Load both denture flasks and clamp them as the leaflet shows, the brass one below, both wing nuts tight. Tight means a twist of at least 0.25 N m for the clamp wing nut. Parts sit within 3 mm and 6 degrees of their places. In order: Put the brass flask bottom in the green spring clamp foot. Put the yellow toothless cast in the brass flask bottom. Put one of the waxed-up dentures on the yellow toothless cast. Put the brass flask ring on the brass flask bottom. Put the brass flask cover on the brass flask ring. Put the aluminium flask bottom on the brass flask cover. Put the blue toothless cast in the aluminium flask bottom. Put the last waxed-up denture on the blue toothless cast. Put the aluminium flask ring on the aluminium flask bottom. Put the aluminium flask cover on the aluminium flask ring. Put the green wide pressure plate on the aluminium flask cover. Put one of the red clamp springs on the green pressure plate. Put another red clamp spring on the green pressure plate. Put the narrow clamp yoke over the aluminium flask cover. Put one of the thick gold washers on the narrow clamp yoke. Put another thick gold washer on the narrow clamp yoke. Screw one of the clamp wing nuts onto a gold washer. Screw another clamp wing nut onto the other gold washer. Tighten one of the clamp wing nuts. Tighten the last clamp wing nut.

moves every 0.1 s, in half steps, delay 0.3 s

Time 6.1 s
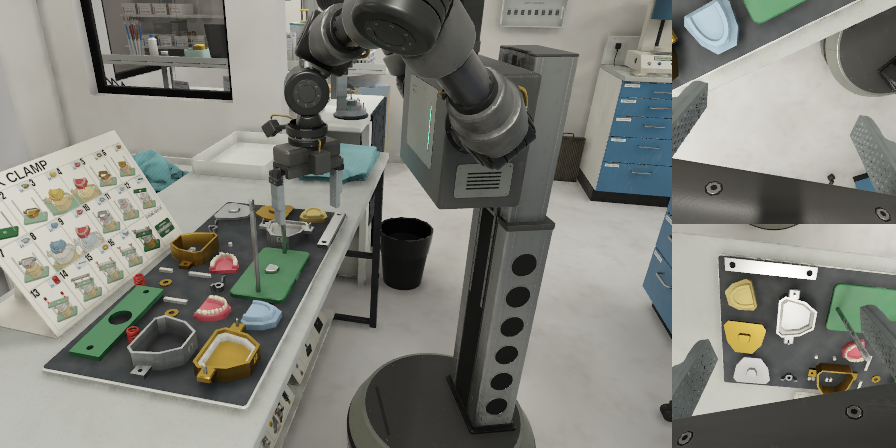C525 R501557525500600500510500401110e507474590 L488591452500600500578500562110e519502402

B500500531
B500500538
B500500545
B500500552
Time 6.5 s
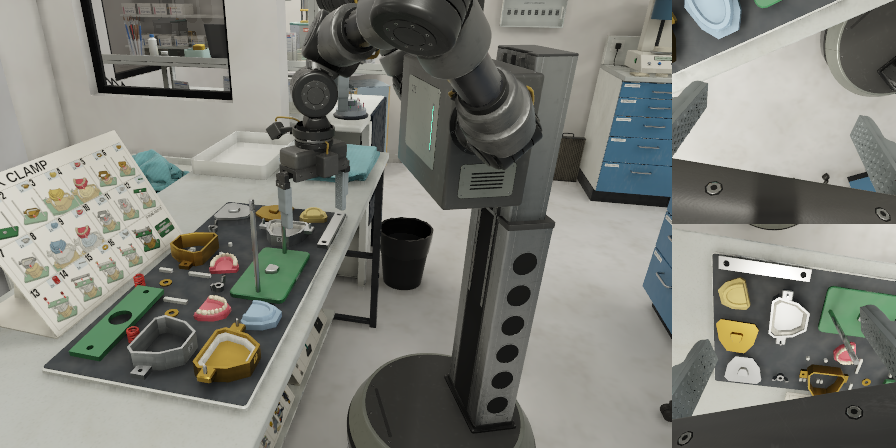C525 R501557520500600500516500401110e503474586 L492591446500600500574500567110e527502398

L502500498 B500500558
R502500498 B500500563
B500500568
B500500572
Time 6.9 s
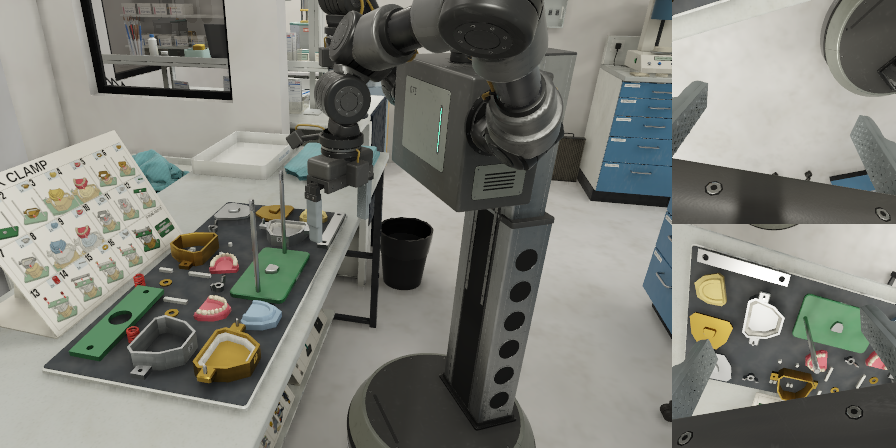C525 R503557508500600500531500405110e495474573 L506591434500600500563500577110e547502391

B500500576
B500500578
B500500582
L502498500 B500500584
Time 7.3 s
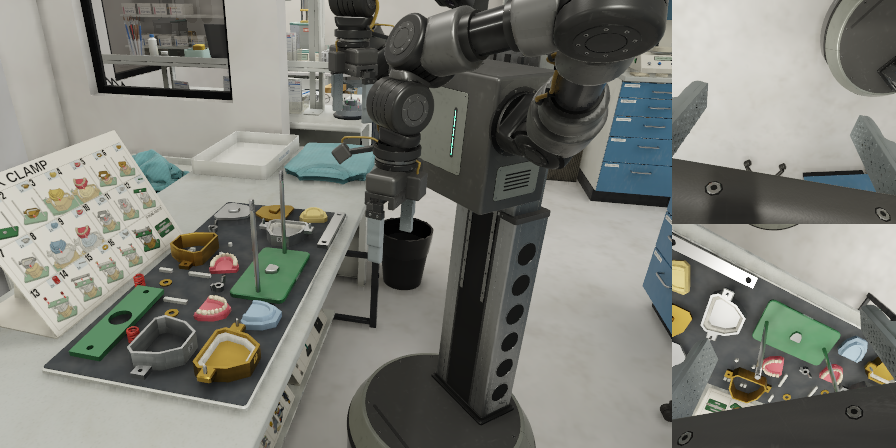C525 R509557492500600500551500414110e488474554 L527591420500600500545500589110e577502387

B500500584
B500500585
B500500583
R500498500 L500500502 B500500582
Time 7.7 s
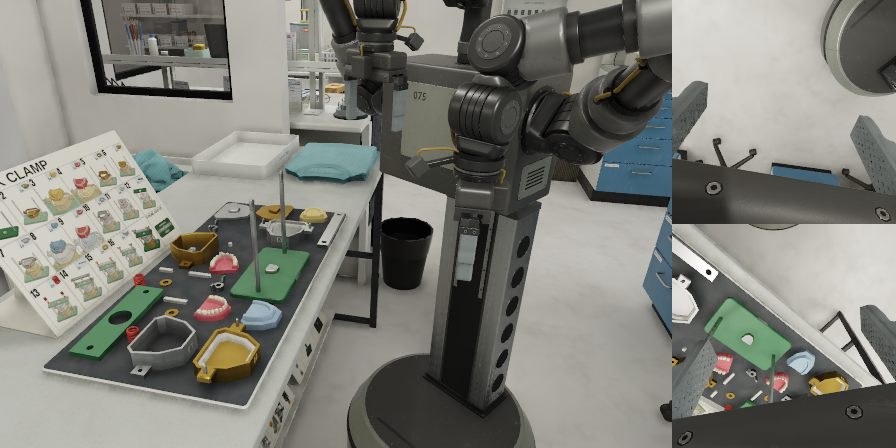C525 R520557475500600500571500429110e484474530 L556591410500600500522500598110e612502391

B500500579
B500500577
B500500573
R500500502 B500500568
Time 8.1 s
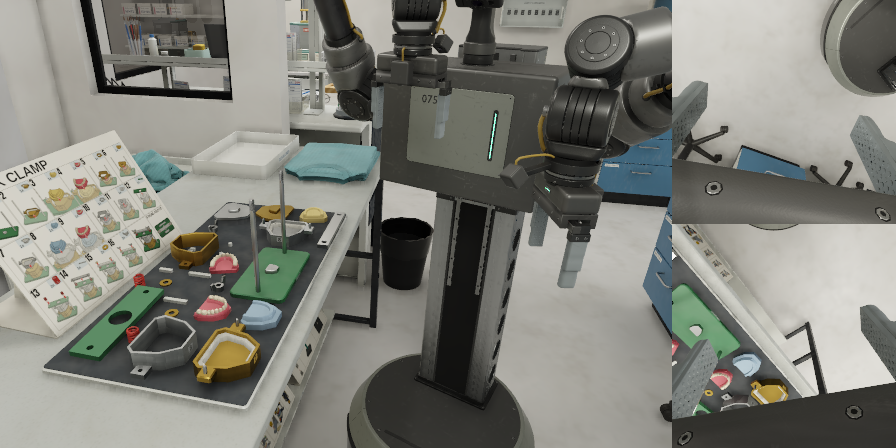C525 R535557462500600500586500448110e486474507 L585591408500600500497500600110e644502402

B500500563
B500500558
L498500500 B500500552
L498500500 B500500545
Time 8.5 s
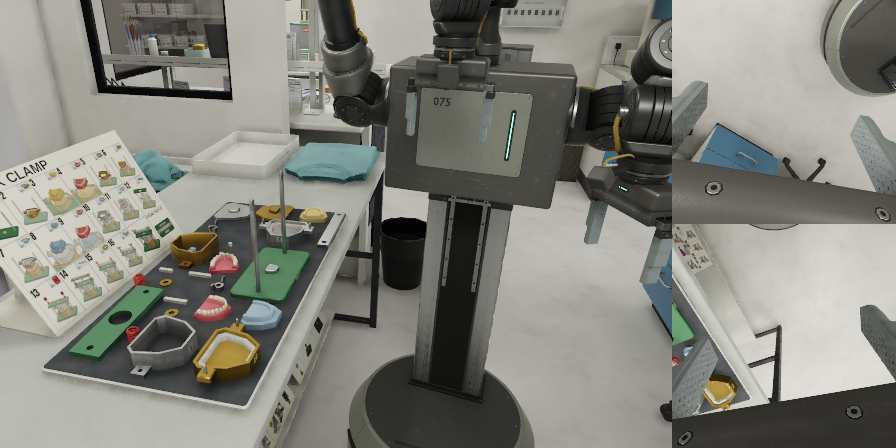C525 R550557454500600500595500467110e492474487 L610591411500600500477500597110e669502419

B500500539
B500500531
B500500524
B500500516
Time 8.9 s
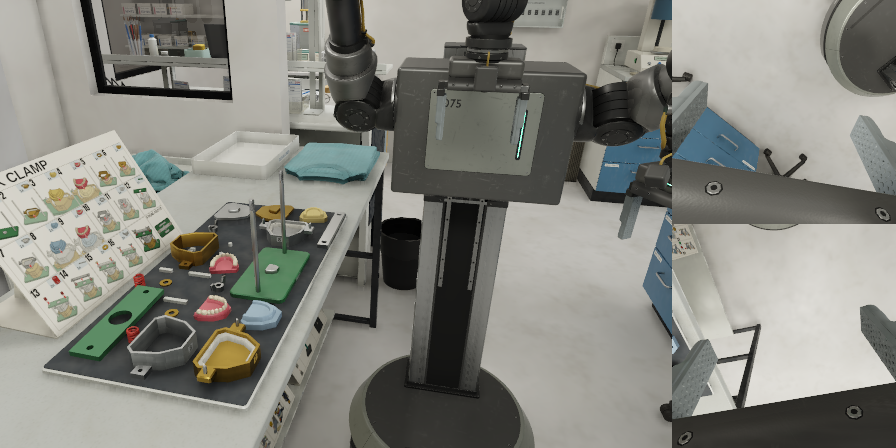C525 R560557450500600500598500481110e499474475 L626591417500600500463500593110e683502432

R496500500 L496500500 B500500508
B503500502
B511500500
B522500499
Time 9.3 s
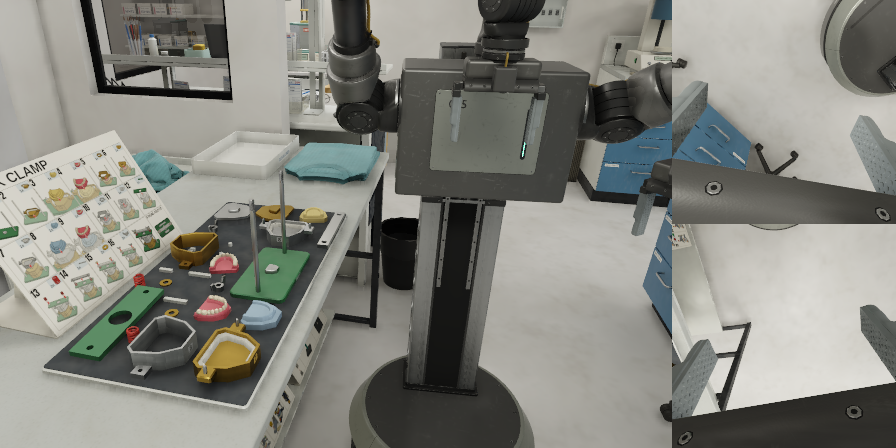C525 R564557450500600500599500486110e502474471 L632591419500600500458500591110e688502437

B533500499
B544500499
B552500500
B559500500
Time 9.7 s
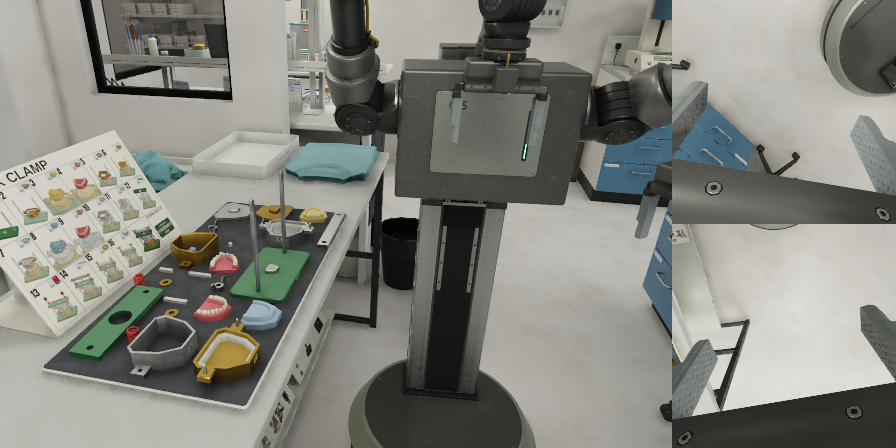C525 R563556442500600499599500486110e500474463 L630591411500600500458500591110e686502429

B563500500
R500500500 B566500500
L500500498 B567500500
B566500500
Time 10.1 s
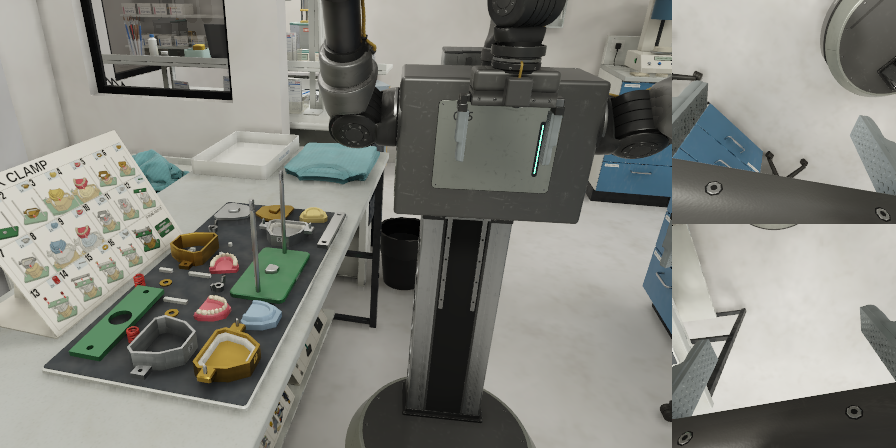C525 R559557417500600500599500486110e497474438 L627591386500600500458500591110e683502404

B562500500
B557500500
B550500500
B542500500
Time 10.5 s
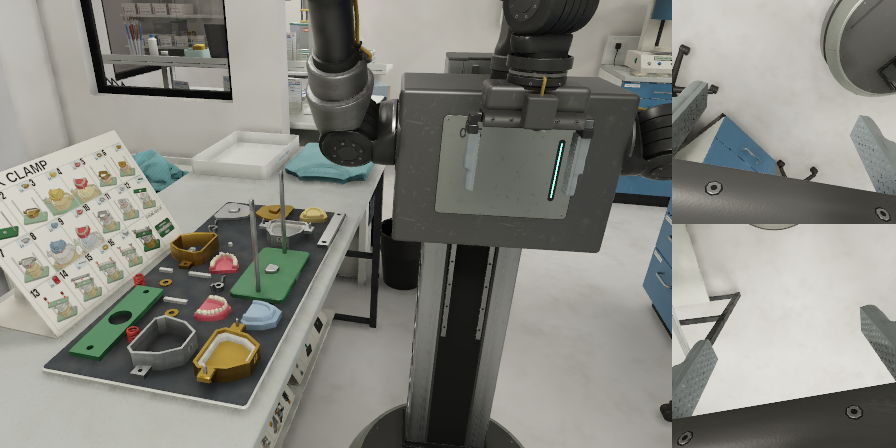C525 R555557388500600500599500486110e493474410 L623591357500600500458500591110e679502376

B532500500
B521500499
B509500499
B502500498
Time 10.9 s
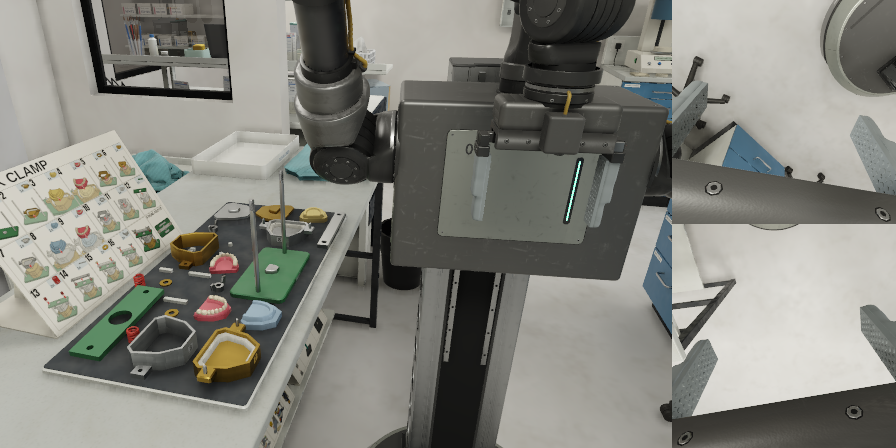C525 R553557369500600500599500486110e491474392 L620591339500600500458500591110e677502358

B499500493
B499500486
B500500479
B500500473
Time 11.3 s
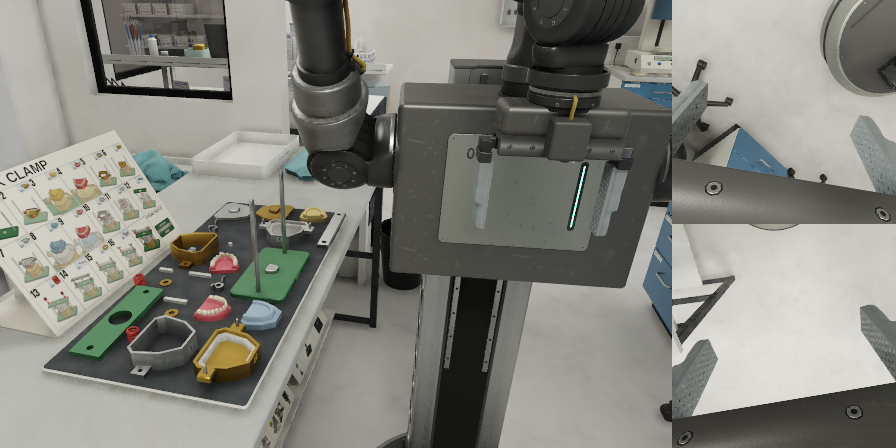C525 R552557368500600500599500485110e490474390 L619591337500600500459500591110e676502354

L496500498500502500500 B500500467
B500500462
B500500456
R498500500 B500500450
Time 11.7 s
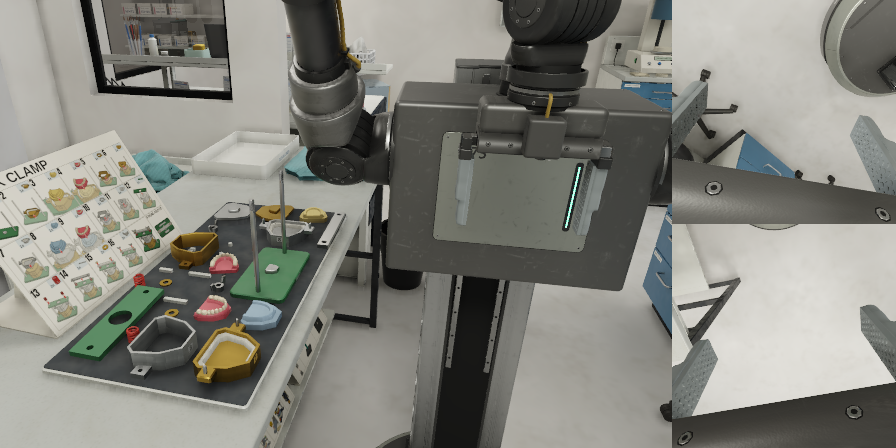C525 R546557369500600500597500478110e486474396 L610591333500600500467500594110e668502346

B500500445
L498500500 B500500440
B500500437
B500500432
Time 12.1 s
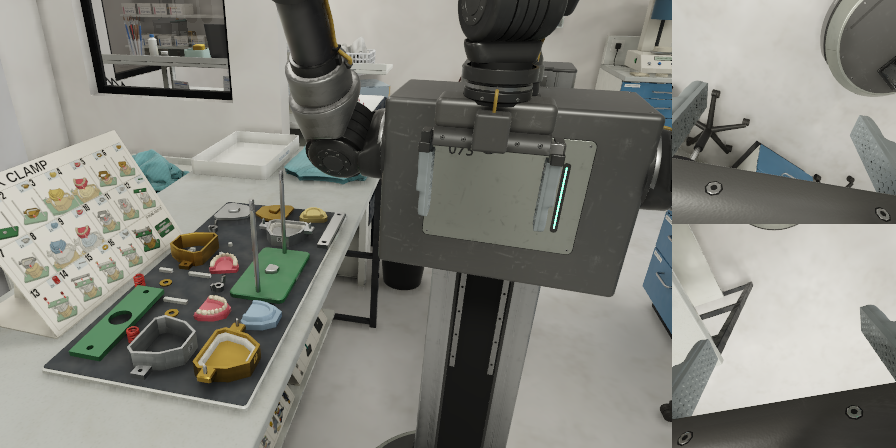C525 R535557373500600500593500464110e479474409 L593591328500600500481500598110e652502333

R500500502 B500500428
R500500502 B500500425
B500500422
B500500420
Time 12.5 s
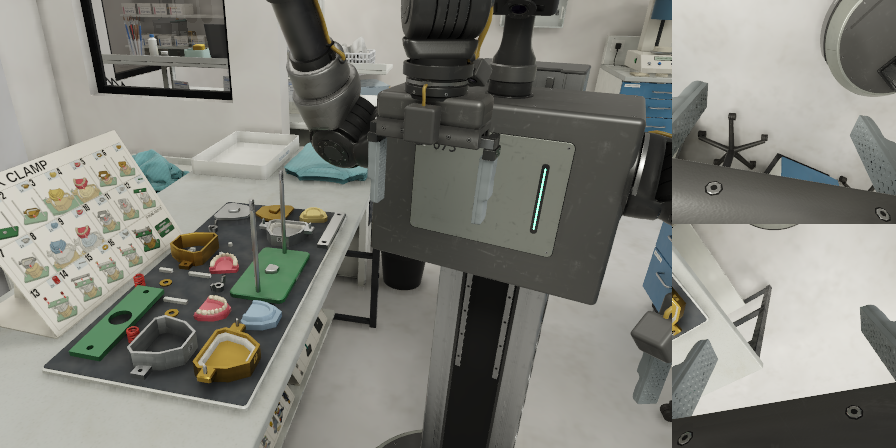C525 R521557382500600500584500446110e474474428 L569591326500600500502500600110e628502318

B500500417
B500500416
B500500414
B500500414
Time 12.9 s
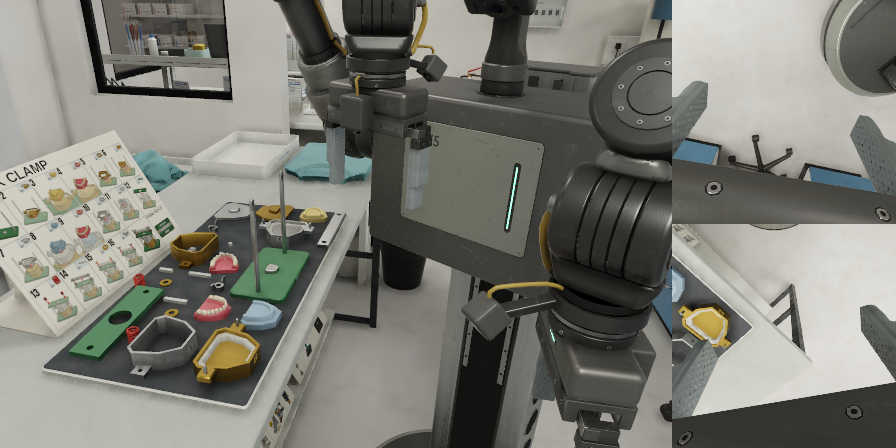C525 R507557395500600500568500427110e472474451 L541591329500600500525500597110e596502308

L498500502 B500500414
B500500415
B500500415
L502498500 B500500416
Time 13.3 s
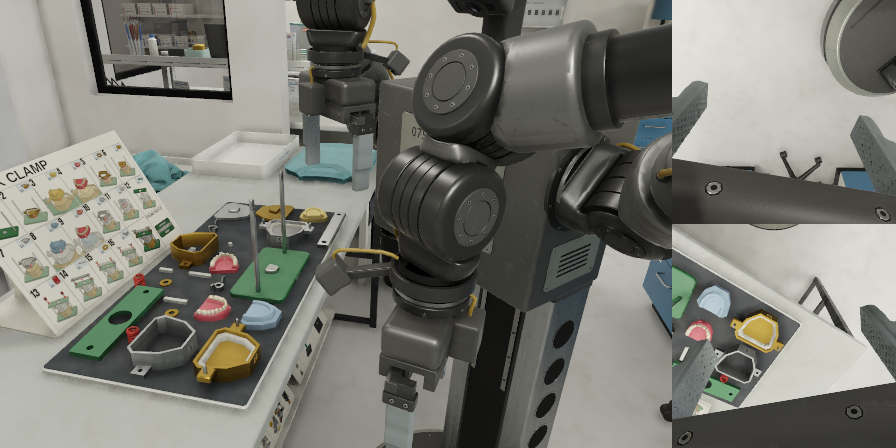C525 R497557413500600500548500412110e477474476 L512591340500600500549500587110e560502306

B500500418
B500500421
B500500424
B500500427
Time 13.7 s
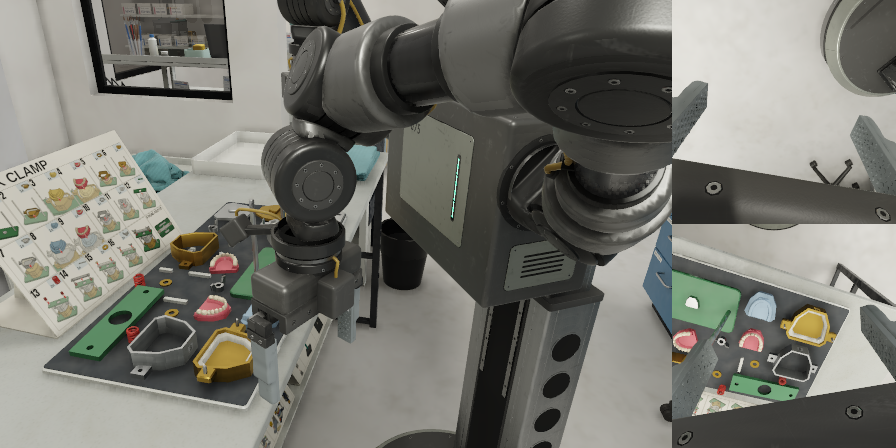C525 R491557432500600500524500403110e488474498 L487591358500600500570500572110e525502312

B500500431
B500500435
B500500440
B500500443
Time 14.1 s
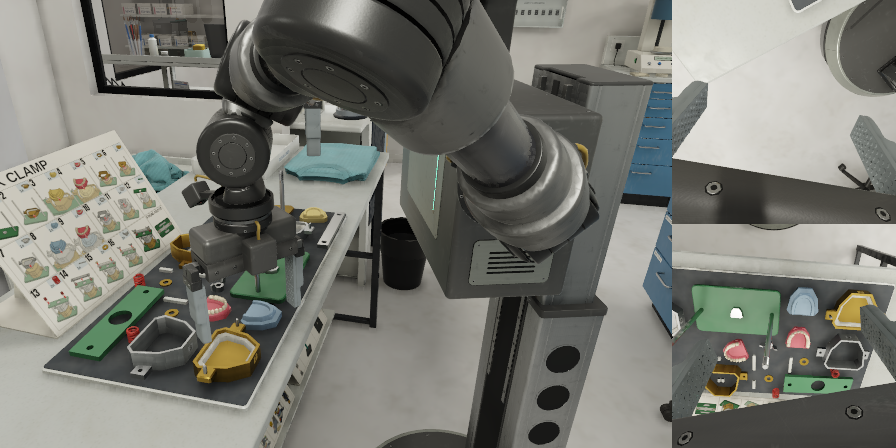C525 R490557450500600500502500400110e502474515 L470591378500600500584500555110e497502325

B500500449
L500500498 B500500454
B500500459
B500500466
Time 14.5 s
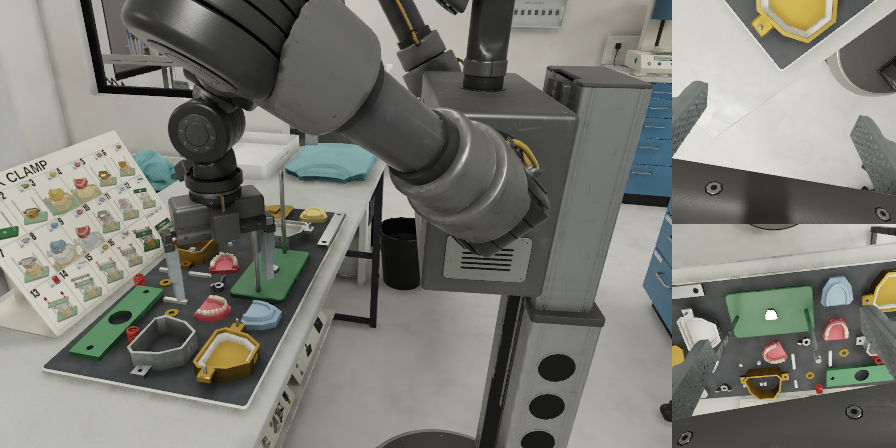C525 R492557463500600500485500401110e515474525 L460591396500600500592500540110e477502340

B500500472
R500500498 L502500498 B500500478
B500500484
B500500490
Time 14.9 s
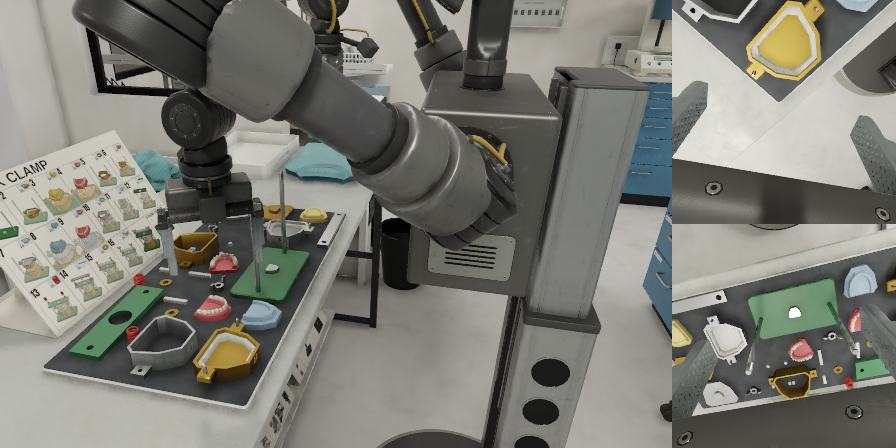C525 R494557471500600500474500403110e523474531 L455591408500600500596500529110e467502350

L500500498
hold
hold
hold
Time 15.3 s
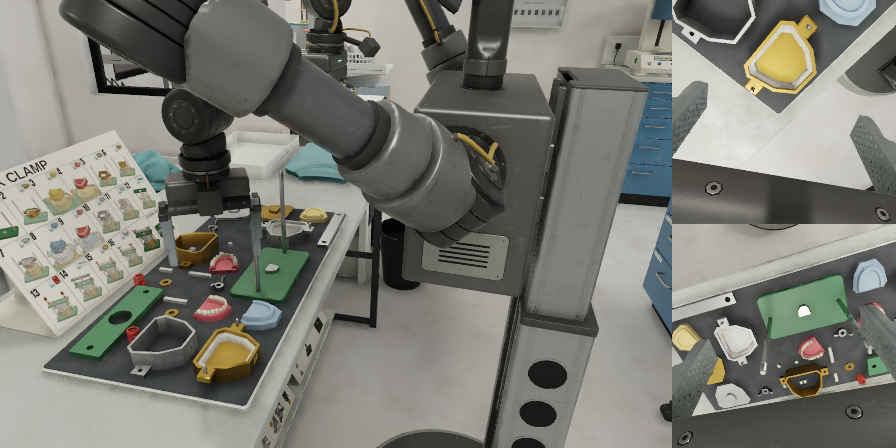C525 R495557474500600500471500404110e526474532 L455591412500600500597500526110e464502353

hold
R500502504500502500465 L500504500500498500500
R498518520500516500500 L500524498500492500500
R495536542500532500500 L501548494500482500500
R492558570500550500500 L501578492500470500500
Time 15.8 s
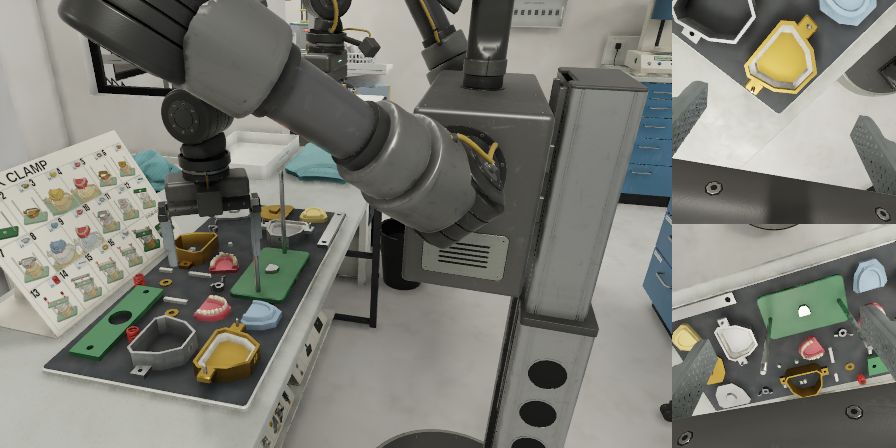C525 R495557474500600500471500404110e526474532 L455591412500600500597500526110e464502353

R487574589500564500500 L499598490500462500500
R489582597500572500500 L499608488500460500500e459564509
R489582597500574500500 L499606488500462500500
R491582596500572500500e488548571 L501588490500470500500
